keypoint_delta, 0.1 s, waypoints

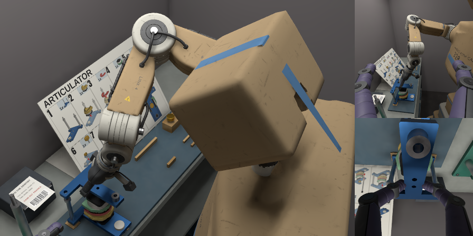R -210 909 719, -38 89 24, -56 -1 -83, 25, tips 0 -21 145, 0 21 146. L -243 562 393, 44 7 90, 90 2 -44, 126, tips 0 75 146, 0 -74 147. Base. Camera 1065, 0 68 73, 100 -1 0

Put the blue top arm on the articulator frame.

R499508500493500490509500515t500526487i500461478 L500500500501501501501501501 B500500500
